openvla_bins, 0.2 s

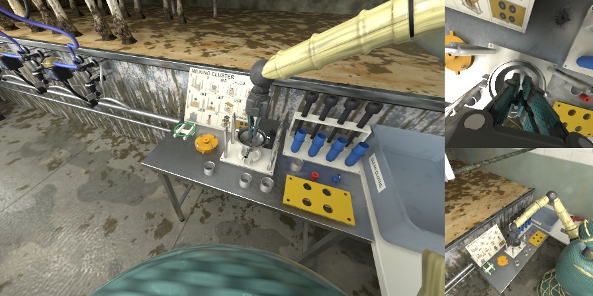R 133 -82 721, 0 70 72, 94 25 -25, 7. Camera 623, 0 -70 -71

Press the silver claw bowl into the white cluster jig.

128 139 139 128 128 128 0
